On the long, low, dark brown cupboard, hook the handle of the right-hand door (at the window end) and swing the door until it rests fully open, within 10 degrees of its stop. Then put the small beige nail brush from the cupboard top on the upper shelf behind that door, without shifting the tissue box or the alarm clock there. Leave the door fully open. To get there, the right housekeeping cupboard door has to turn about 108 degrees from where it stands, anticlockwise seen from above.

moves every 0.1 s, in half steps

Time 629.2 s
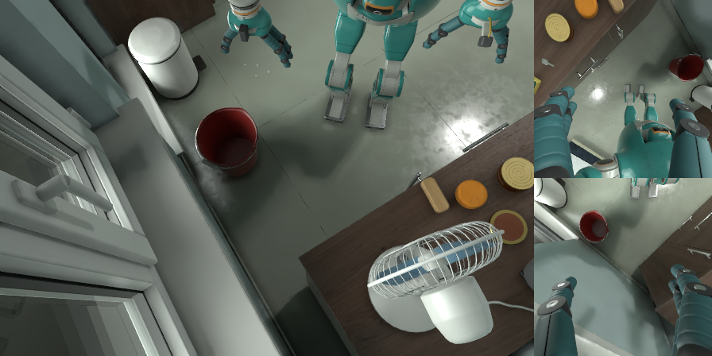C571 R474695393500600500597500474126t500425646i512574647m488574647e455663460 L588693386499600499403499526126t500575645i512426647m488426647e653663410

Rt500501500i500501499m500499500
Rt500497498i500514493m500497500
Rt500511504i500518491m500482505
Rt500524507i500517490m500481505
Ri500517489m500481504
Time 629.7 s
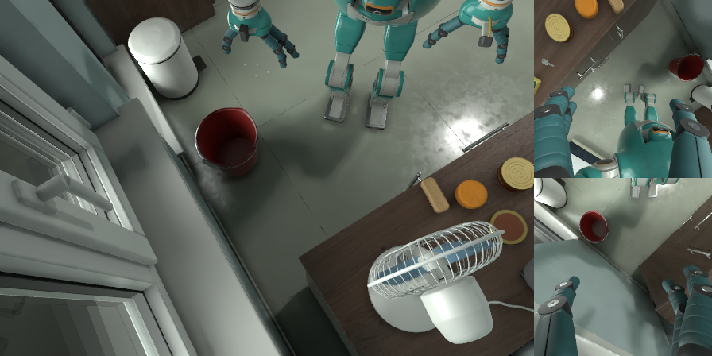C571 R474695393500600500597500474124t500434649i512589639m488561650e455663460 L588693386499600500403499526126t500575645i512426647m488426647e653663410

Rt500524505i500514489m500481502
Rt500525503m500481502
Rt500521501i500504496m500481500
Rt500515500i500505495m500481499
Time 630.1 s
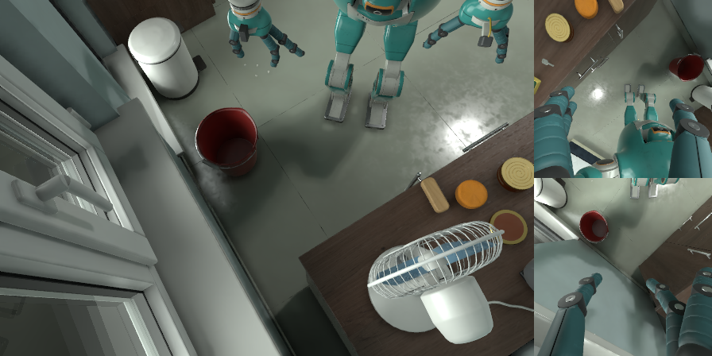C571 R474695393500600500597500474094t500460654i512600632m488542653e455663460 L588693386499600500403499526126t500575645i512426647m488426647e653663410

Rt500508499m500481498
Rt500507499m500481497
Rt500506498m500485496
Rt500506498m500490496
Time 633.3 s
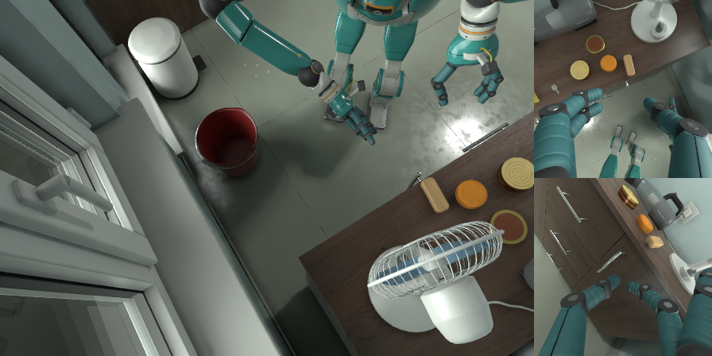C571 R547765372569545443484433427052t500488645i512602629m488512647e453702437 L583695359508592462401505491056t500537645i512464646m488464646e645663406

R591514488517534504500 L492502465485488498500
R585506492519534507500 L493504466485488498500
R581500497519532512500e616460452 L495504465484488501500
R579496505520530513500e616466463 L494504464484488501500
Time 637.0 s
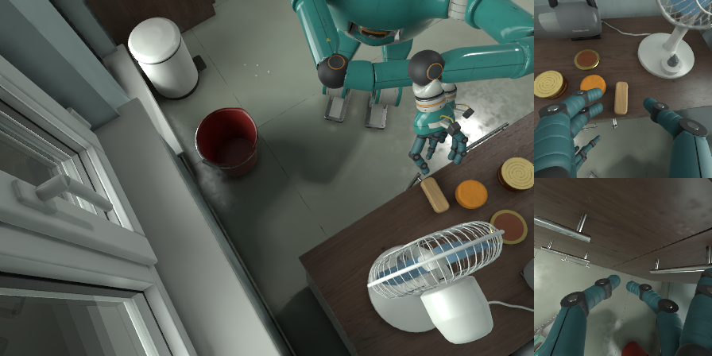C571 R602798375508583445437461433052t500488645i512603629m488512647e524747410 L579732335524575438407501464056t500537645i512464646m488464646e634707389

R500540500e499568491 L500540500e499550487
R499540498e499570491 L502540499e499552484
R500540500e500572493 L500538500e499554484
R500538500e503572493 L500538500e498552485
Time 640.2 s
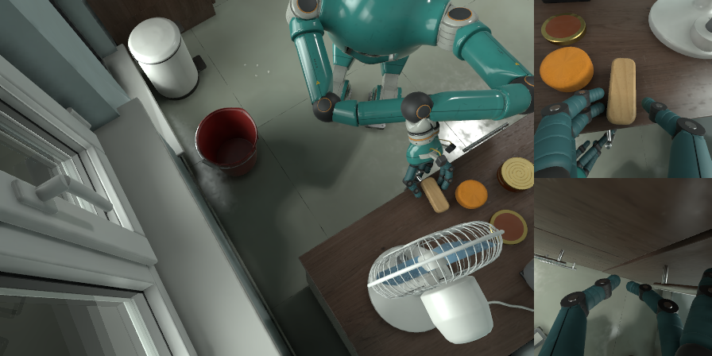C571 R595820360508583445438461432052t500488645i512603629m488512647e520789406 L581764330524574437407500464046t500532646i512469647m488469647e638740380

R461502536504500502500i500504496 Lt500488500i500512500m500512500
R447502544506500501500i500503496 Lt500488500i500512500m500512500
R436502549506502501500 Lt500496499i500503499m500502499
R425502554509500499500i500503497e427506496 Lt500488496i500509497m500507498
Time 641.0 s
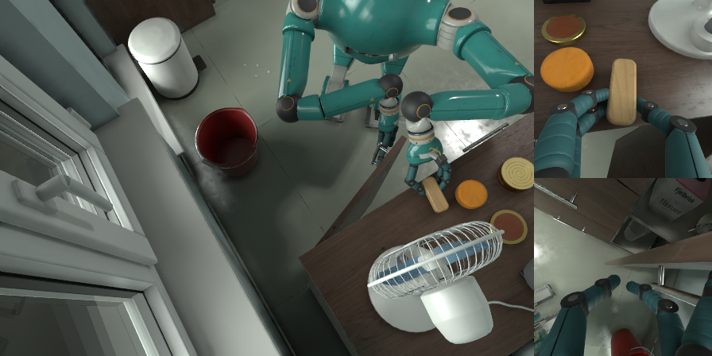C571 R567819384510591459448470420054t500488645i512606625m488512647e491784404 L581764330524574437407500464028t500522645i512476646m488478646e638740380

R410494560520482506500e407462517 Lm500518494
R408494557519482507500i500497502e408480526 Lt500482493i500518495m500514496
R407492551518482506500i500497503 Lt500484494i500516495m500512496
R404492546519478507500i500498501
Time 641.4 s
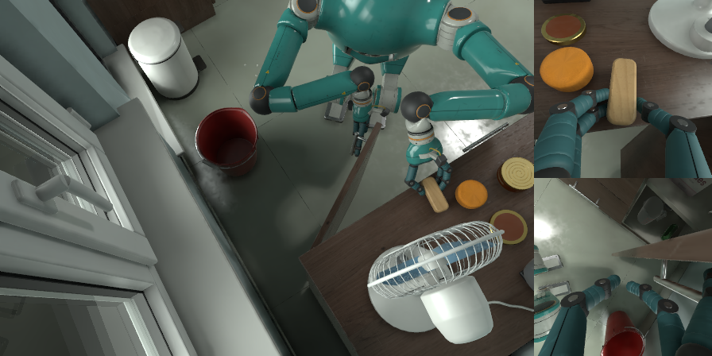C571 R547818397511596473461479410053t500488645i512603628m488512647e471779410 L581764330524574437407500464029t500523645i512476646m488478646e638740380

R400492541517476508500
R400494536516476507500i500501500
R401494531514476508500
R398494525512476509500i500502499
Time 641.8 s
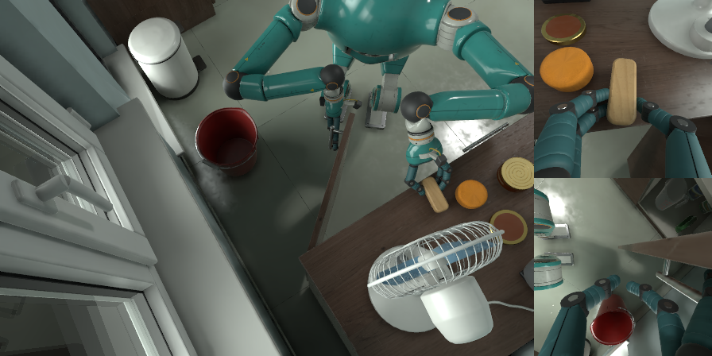C571 R525816405509599485480487403053t500487645i512604628m488512647e451777423 L581764330524574437407500464029t500523645i512476646m488478646e638740380

R398494518511476510500e424474578
R395496513508474509500e429470586
R395498509504474510500i500499501 L500500500
R394500504499476510500 L498494501
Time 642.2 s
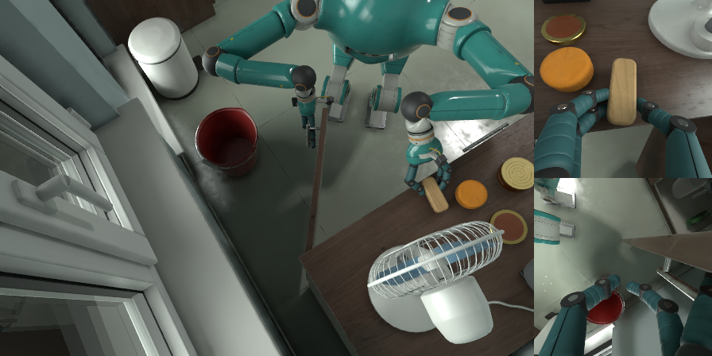C571 R502816408504600491500491400053t500487645i512604628m488512647e435771442 L581764330524574437407500464029t500523645i512476646m488478646e638739380

R394500500499476510500i500502498 L496484505
R395500494499474510500i500503497 L488468515
R397500489496474509500 L476456522
R396502484494476509500 L448464534500498500500e449470501
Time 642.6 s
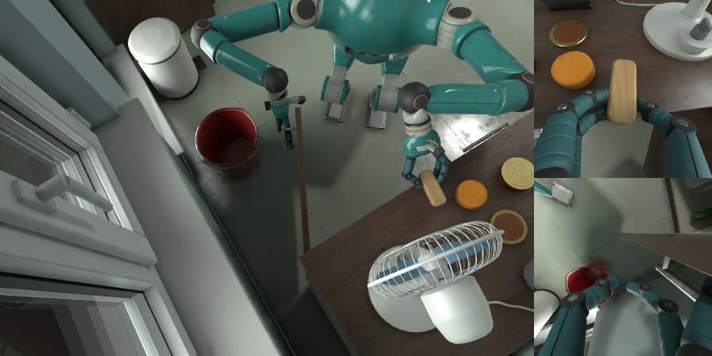C571 R479816407499600490519490402054t500487645i512606626m488512647e427765462 L577757334524574437407500464029t500523645i512476646m488478646e635736380

R396504480489478509500 L423482547500494500500e426466501
R397504474486476508500 L411494553499494498500t500481493i500518495m500514496e414464506
R398502469486476508500 L408500552500494500500t500478492i500520494m500516495e411462513
R401502465488476507500i500499501 L407508551500494500500t500477491i500521493m500517494e408472515
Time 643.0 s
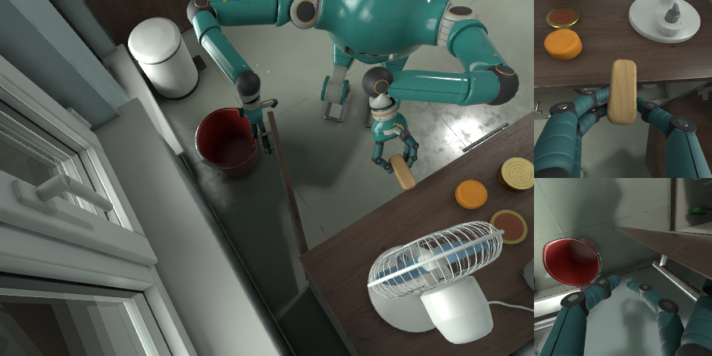C571 R457816401496598481536484408054t500488645i512607625m488512647e425757478 L558755345527574439409500460028t500523645i512476646m488478646e618729382

R400502461486478508500 L407520548500494500500e409482516
R404504456485478507500 L414542539500494500500
R407502452485478507500i500498502 L422558530500496500500
R409502448485478507500i500499501 L440580516500496500500
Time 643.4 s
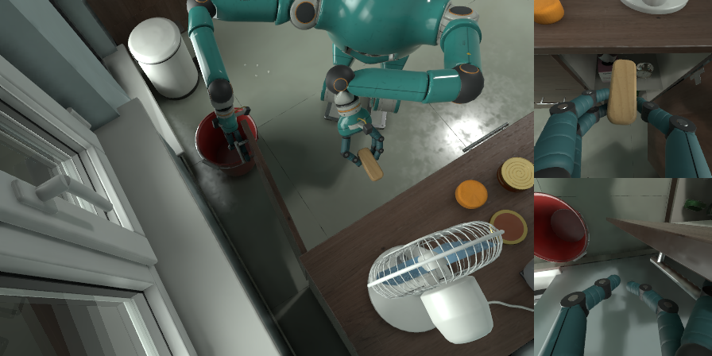C571 R435817391496596471552478418054t500488645i512605627m488512647e426754482 L540766353530574440410500456028t500522645i512476646m488478646e598729384

R411502444485478507500i500498501 L454594505
R416502441485478507500i500501499 L466602495501498502500e465532496
R423502440487478506500i500500499 L477602489501498502500e472530496
R428502441486480504500i500499500 L483602487500498500500e476544491
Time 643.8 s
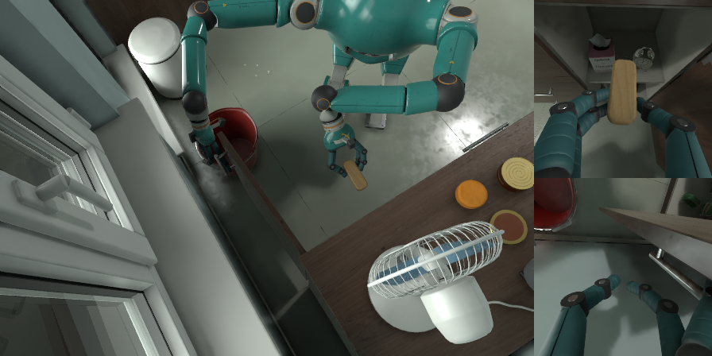C571 R417817379498592462566472430053t500488645i512604627m488512647e425760476 L533788352531574441411500454028t500522645i512476646m488478646e590737383

R436502443486482504500i500498502 L483606487e477554489
R445500445489484505500 L482604486500498500500
R452498450489488505500 L483598487
R464502461492490503500 L485588488
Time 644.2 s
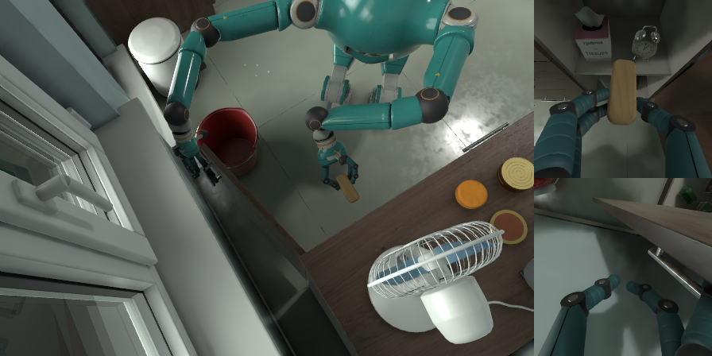C571 R406817367501589454574468440053t500488645i512603628m488512647e426767467 L529810349532574441412501453028t500522645i512476646m488478646e584750382

R472500470494492501500 L489572490501500502500
R483500480495496503500 L491548494
R490500487497498502500 L495530496500500500500
Ri500501499 L499512498
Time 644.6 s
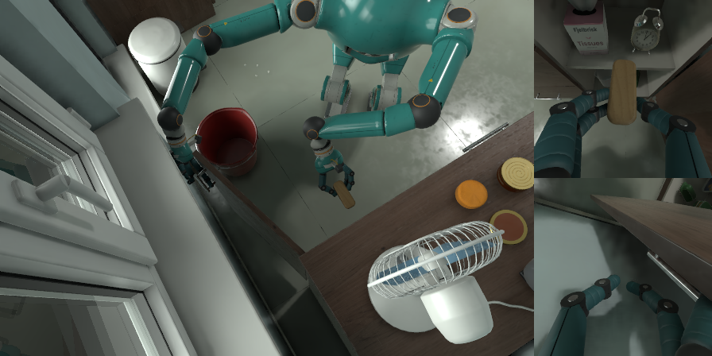C571 R402817363502588452576467444053t500487645i512603629m488512647e427770462 L528820348532574441412501452028t500522645i512476646m488478646e581757382

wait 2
R500500500
L500500500
R498496504 L503506493
R492494510 L511516484
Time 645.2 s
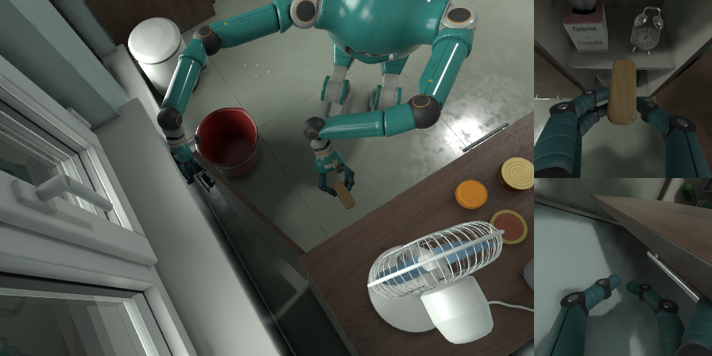C571 R402817364502588452576468444053t500487645i512604628m488512647e427770462 L528820347532574441412500452028t500522645i512476646m488478646e581757381

R486490518 L522532470500498500500
R479486527 L530546458
R475482536500504500500 L537556446
R475478546500510500500 L540560440
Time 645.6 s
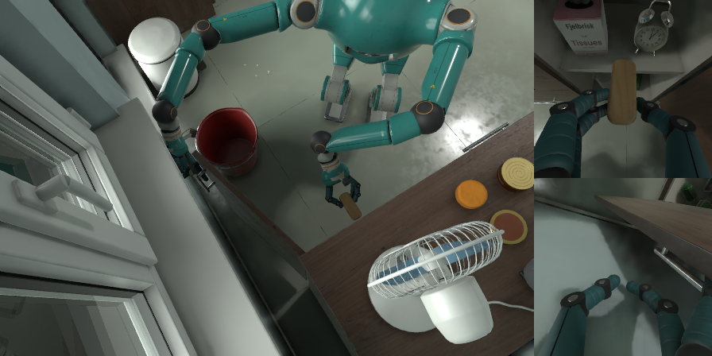C571 R399815368501588452576468443053t500488645i512604628m488512647e426768467 L533828340533574442413501451028t500522645i512476646m488478646e585763379

R475476555500514500500 L542560439498498501500
R476476557500516500500 L540556440t500476490i500522492m500518494
R480476562500518500500 L539552438
R484476566500520500500 L539546438
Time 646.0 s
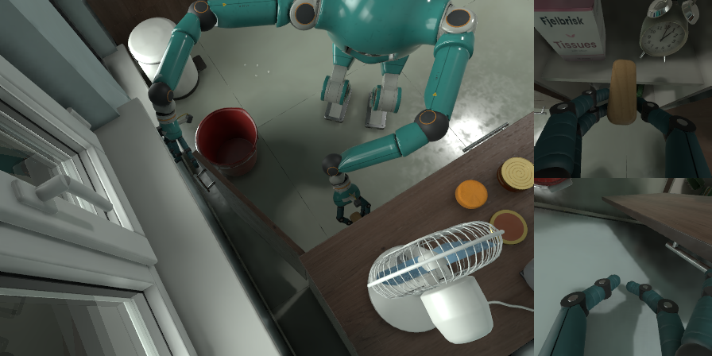C571 R393809382495587452568468434053t500488645i512604628m488512647e425758479 L543842324533574442413500450028t500523645i512476646m488479646e590771377

R498476572502522499500 L538538439
R514478576502522499500e526420569 L538534439
R544484571500520500500 L536532440
R570492563499516498500 L532532445
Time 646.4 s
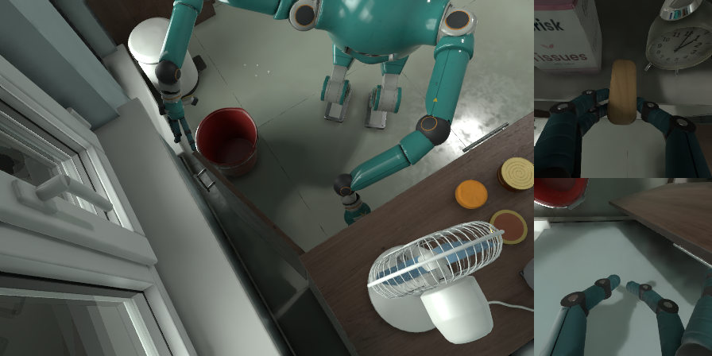C571 R397804398487587453556468424053t500488645i512604628m488512647e431741494 L551850311533574442413500450028t500523645i512476646m488479646e592777376

R573498549502512499500 L523530457
R563502536502510499500 L515530472500500500500
R545502524 L510526482
R527502516502502499500 L505518490
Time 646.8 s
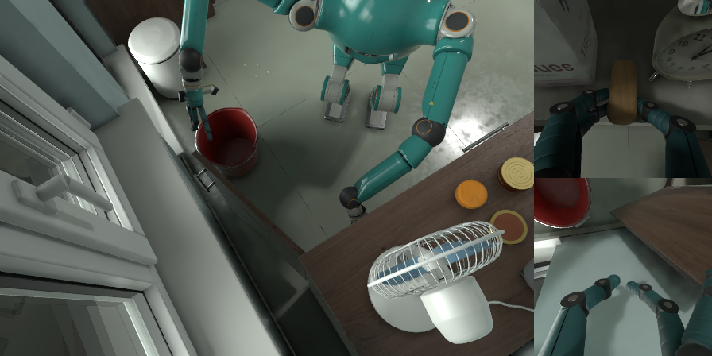C571 R410804406483587454550468420053t500488645i512604628m488512647e438730501 L555856303533574442413500450028t500523645i512476646m488479646e591783378

R512502509 L501512494
L501508497
hold
hold
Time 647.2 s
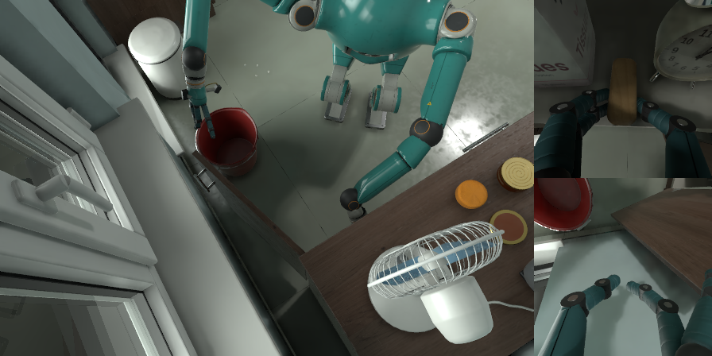C571 R412804408483588455550468419053t500488645i512604628m488512647e439729502 L555858303533574441413500450028t500523645i512476646m488479646e590785378

Rt500486500i500471517m500516500 Lt500482493i500517495m500513495
Rt500474500i500439520m500523500 Lt500494498i500506499m500505499
Rt500468500i500451516m500530500 Lt500501500i500499500m500499500
Rt500466500i500479504m500532500 Lt500502500i500498500m500498500
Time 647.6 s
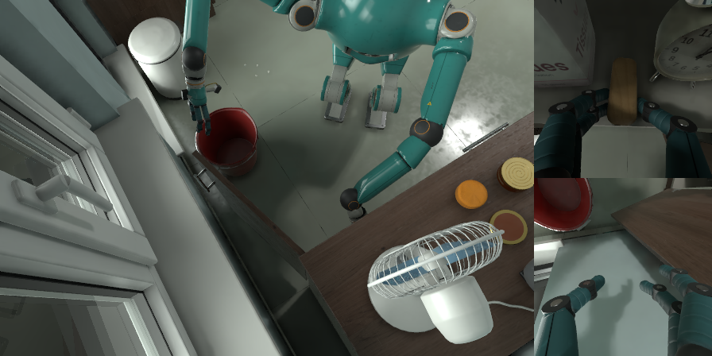C571 R412804407483588455550468419066t500461646i512554648m488536647e439729502 L555858303533574441413500451031t500524645i512475646m488477646e590785378

Rt500469499i500507499m500533499 Lt500503500i500497500m500497500
Rt500470499i500518499m500533499 Lt500504500i500496500m500495500
Rt500481500i500513500m500520500 Lt500508500i500493500m500489500
Rt500491501i500510500m500511500 Li500496500m500488500
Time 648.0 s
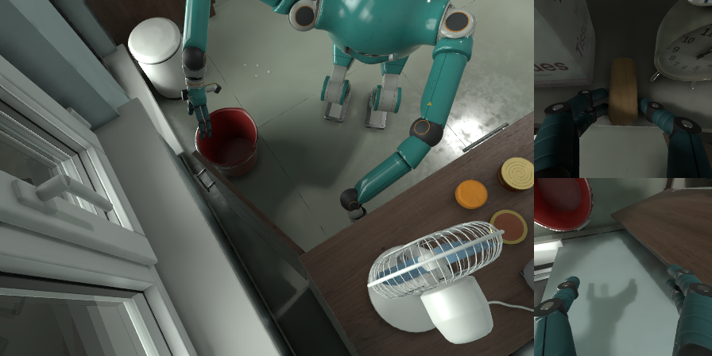C571 R412804407483588455550468419125t500428646i512570647m488571647e439729502 L555858303533574442413500450042t500530645i512470646m488473646e590785378

Rt500495500i500505500m500504500 Lt500504500m500489500
Li500499500m500491500
Rt500498499 L500500500m500494501
L499496506
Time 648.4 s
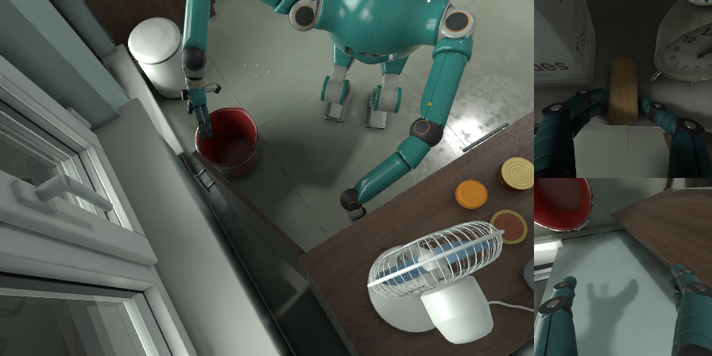C571 R412804407483588455550468419126t500425646i512574647m488574647e439729502 L555858303533574442413500450049t500533645i512468646m488465646e590785378

L494490513m500498501
L484478524m500502500
L475468536m500505500
L471462551
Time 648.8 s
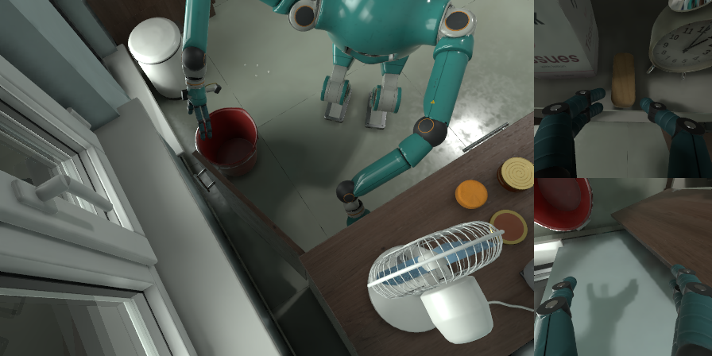C571 R412804407483588455550468419126t500425646i512574647m488574647e439729502 L552854308533574442413500451049t500533645i512468646m488464647e592781377

L464460563
L456460574m500502500
L451462584e480464505
L450462587e472466508
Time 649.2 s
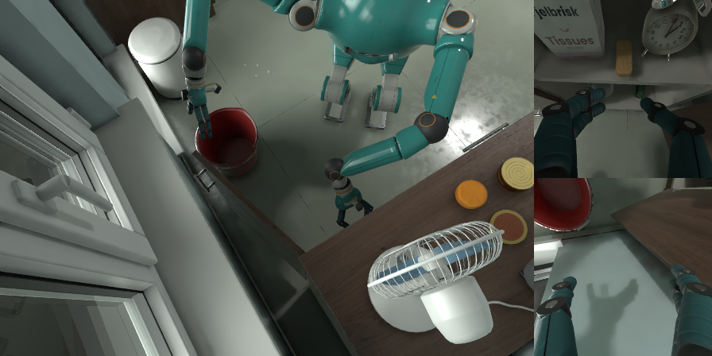C571 R412804407483588455550468419126t500425646i512574647m488574647e439729502 L542844327533574441413500451048t500533645i512468646m488468647e590773377

L451464584
L456468574
L464474563
L476482541
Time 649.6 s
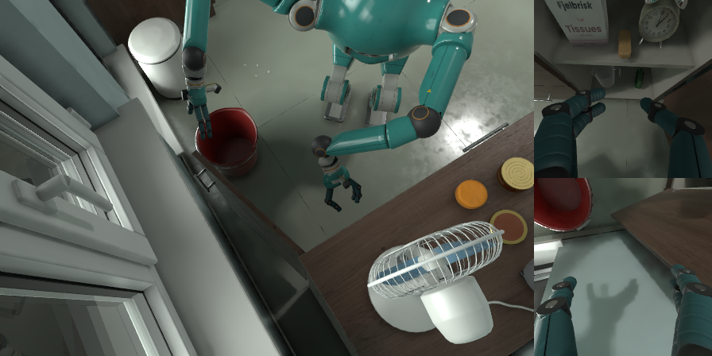C571 R412804407483588455550468419126t500425646i512574647m488574647e439729502 L533838342533574442413500451048t500533645i512468646m488468647e584768379

L486490523
L493496511
hold
hold
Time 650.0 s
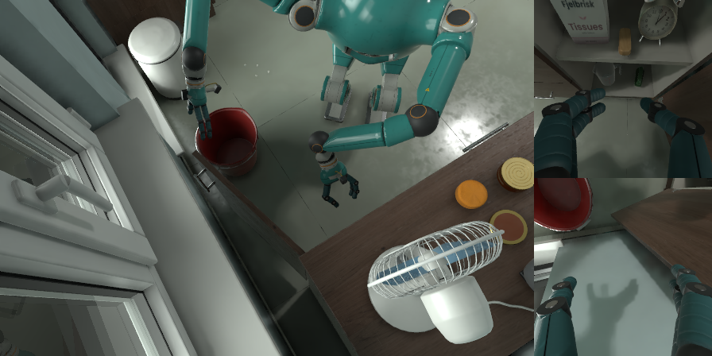C571 R412804407483588455550468419126t500425646i512574647m488574647e439729502 L532837344533574442413500450048t500533645i512468646m488468647e582767380

hold
hold
hold
hold
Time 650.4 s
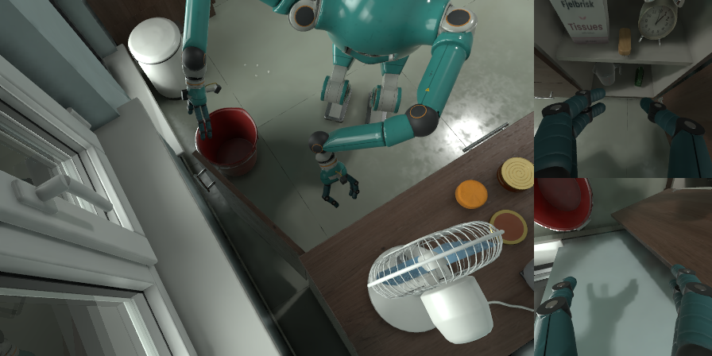C571 R412804407483588455550468419126t500425646i512574647m488574647e439729502 L532837344533574442413500450048t500533645i512468646m488468647e582767380

hold
hold
hold
hold
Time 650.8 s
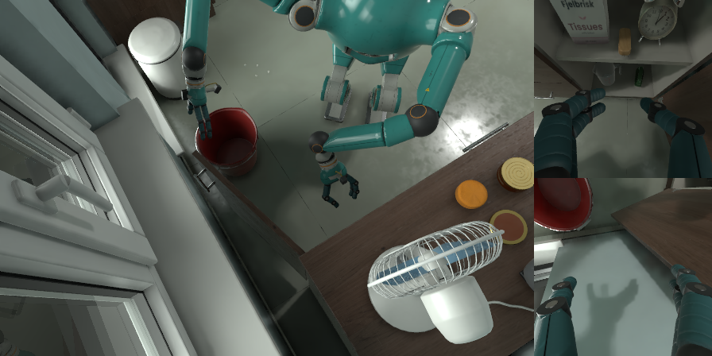C571 R412804407483588455550468419126t500425646i512574647m488574647e439729502 L532837344533574442413500450048t500533645i512468646m488468647e582767380

done
